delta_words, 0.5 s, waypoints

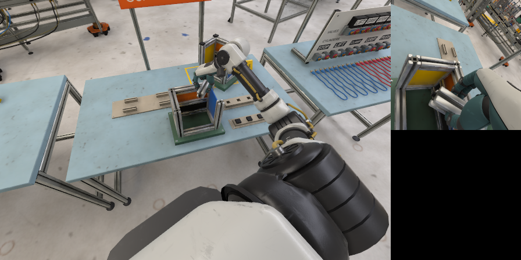R 33 476 559, -3 100 2, -92 -4 39, 22, tips 15 26 124, 24 63 125, 6 63 125, -10 43 56, -22 42 51. Base. Head -35 55. Camera 766, 0 82 57, 100 0 0

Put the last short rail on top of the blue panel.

R right 63 down 1 away 27 tipaway 1 ccw 35 close 15t502518495i498490497m500491496r500499500l500500500 E500500
